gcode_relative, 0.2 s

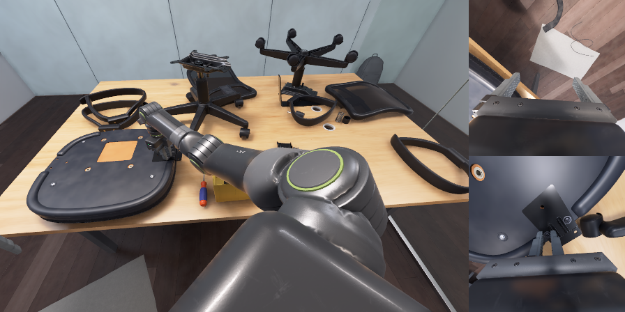R 688 -307 96, 0 0 -100, 24 -97 0, 15. L 641 235 162, 0 0 -100, 0 100 0, 110. Camera 110 -62 683, 44 -53 -73, -76 -65 0

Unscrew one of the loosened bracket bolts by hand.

T1 G91 G1 X-0.2 Y-0.2 Z-0.3 A0.0 B0.1 C-1.3 S0.2
